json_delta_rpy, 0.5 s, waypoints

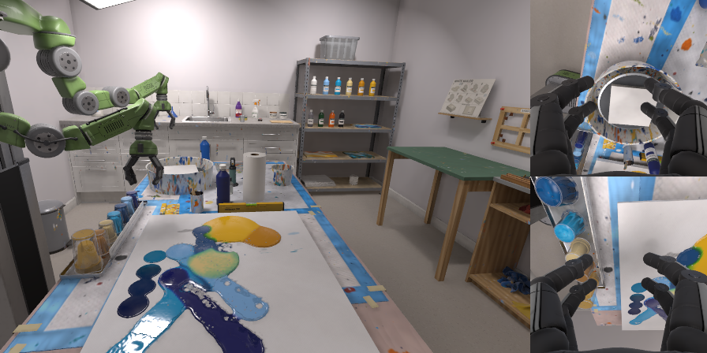R 417 -58 203, -2 -24 -97, 100 -2 -1, 61, tips 19 -39 146, 18 38 146, -18 39 147, -18 -39 147. L 378 635 300, 0 0 -100, 97 25 0, 61, tips 18 39 147, 18 -38 147, -18 -38 147, -18 39 147. Base. Camera 685 -1115 559, 16 94 -31, 99 -16 3

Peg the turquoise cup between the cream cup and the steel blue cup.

{"right": {"position": {"x": 8.8, "y": -0.7, "z": 7.4}, "rotation": {"roll": -0.1, "pitch": -0.3, "yaw": 0.1}, "thumb": {"thumb_x": 0.0, "thumb_y": -0.3, "thumb_z": 0.0}, "index": {"index_x": 0.0, "index_y": 0.3, "index_z": 0.0}, "middle": {"middle_x": 0.0, "middle_y": 0.6, "middle_z": -0.1}, "ring": {"ring_x": 0.0, "ring_y": -0.9, "ring_z": 0.0}}, "left": {"position": {"x": -0.4, "y": -0.2, "z": 0.0}, "thumb": {"thumb_x": 0.0, "thumb_y": 0.2, "thumb_z": 0.0}, "index": {"index_x": 0.0, "index_y": -1.1, "index_z": 0.0}, "middle": {"middle_x": 0.0, "middle_y": -0.4, "middle_z": 0.0}, "ring": {"ring_x": 0.0, "ring_y": 0.3, "ring_z": 0.0}}, "base": {"forward": 0.0, "left": 0.2, "turn_left": 0.0}}
